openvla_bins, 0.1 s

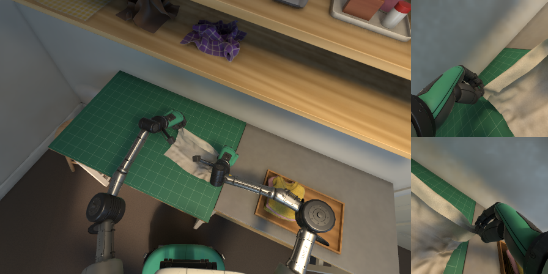R 83 93 941, 1 26 97, 48 -85 22, 0, tips 15 46 121, 20 58 125, 4 55 124, -13 52 122, -27 54 109. L -122 -52 990, 8 30 95, -69 71 -16, 0, tips 16 -46 122, 22 -57 125, 5 -53 124, -13 -50 121, -27 -52 110. Base. Camera 1007, 12 -48 -87

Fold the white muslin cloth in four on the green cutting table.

130 127 133 128 128 128 0 128 128 128 128 128 128 128 128 128 128 128 128 128 128 128 130 127 133 128 129 128 0 128 128 128 128 128 128 128 128 128 128 128 128 128 128 128 128 128 128
